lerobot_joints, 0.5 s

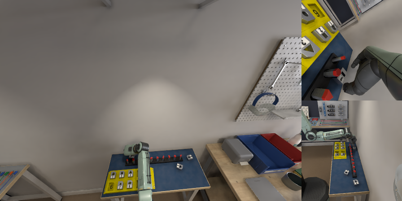R joints -2 14 86 35 -72 -91, 651 125 50, 42 -5 -91, 14 99 1, 37, tips 19 18 149, 19 94 150, 8 53 89, -13 48 79. Torso joints 788. Base. Head -5 31. Camera 119 -7 921, 85 -7 -52, -8 -100 0
{"j1.pos": -1.6, "j2.pos": 13.6, "j3.pos": 85.9, "j4.pos": 34.6, "j5.pos": -72.0, "j6.pos": -91.2, "grip.pos": 32, "thumb_x.pos": 19.3, "thumb_y.pos": 17.6, "thumb_z.pos": 148.6, "index_x.pos": 19.3, "index_y.pos": 94.3, "index_z.pos": 150.0, "middle_x.pos": 7.8, "middle_y.pos": 52.6, "middle_z.pos": 89.2, "ring_x.pos": -13.3, "ring_y.pos": 48.1, "ring_z.pos": 79.5, "t1.pos": 787.8, "forward.pos": 0.0, "left.pos": 0.0, "turn_left.pos": 0.0, "pan.pos": -4.5, "tilt.pos": 31.4}

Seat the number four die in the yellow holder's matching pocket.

{"j1.pos": -1.6, "j2.pos": 13.8, "j3.pos": 79.6, "j4.pos": 35.9, "j5.pos": -66.8, "j6.pos": -95.1, "grip.pos": 25, "thumb_x.pos": 19.3, "thumb_y.pos": 24.7, "thumb_z.pos": 148.6, "index_x.pos": 19.3, "index_y.pos": 87.2, "index_z.pos": 150.0, "middle_x.pos": 7.7, "middle_y.pos": 52.7, "middle_z.pos": 89.3, "ring_x.pos": -13.3, "ring_y.pos": 48.7, "ring_z.pos": 78.8, "t1.pos": 787.8, "forward.pos": 0.0, "left.pos": 0.0, "turn_left.pos": 0.0, "pan.pos": -4.5, "tilt.pos": 31.5}
